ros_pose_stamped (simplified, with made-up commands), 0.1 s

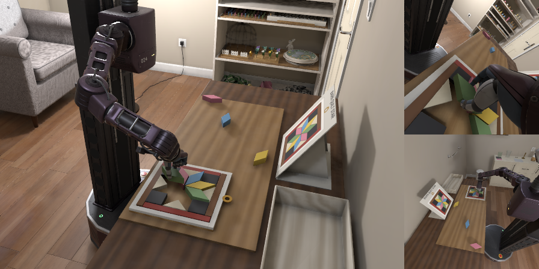R 435 -342 75, 1 0 -100, -18 98 0, 22, tips 12 15 104, 12 62 105, 5 37 58, -8 35 51, -18 34 46. Base. Camera 923 -1150 824, -36 76 -54, 89 45 3
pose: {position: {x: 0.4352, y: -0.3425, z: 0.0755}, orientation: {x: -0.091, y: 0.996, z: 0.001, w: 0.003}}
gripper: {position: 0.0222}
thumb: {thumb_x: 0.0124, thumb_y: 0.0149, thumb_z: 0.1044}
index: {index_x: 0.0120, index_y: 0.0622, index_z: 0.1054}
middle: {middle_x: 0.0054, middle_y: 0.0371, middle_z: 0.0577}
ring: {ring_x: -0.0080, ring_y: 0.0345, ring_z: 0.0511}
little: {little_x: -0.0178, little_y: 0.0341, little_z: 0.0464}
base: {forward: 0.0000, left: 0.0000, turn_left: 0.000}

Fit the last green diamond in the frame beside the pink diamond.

pose: {position: {x: 0.4334, y: -0.3429, z: 0.0682}, orientation: {x: -0.091, y: 0.996, z: 0.000, w: 0.003}}
gripper: {position: 0.0073}
thumb: {thumb_x: 0.0114, thumb_y: 0.0209, thumb_z: 0.1034}
index: {index_x: 0.0127, index_y: 0.0561, index_z: 0.1050}
middle: {middle_x: 0.0054, middle_y: 0.0372, middle_z: 0.0577}
ring: {ring_x: -0.0081, ring_y: 0.0347, ring_z: 0.0510}
little: {little_x: -0.0175, little_y: 0.0341, little_z: 0.0463}
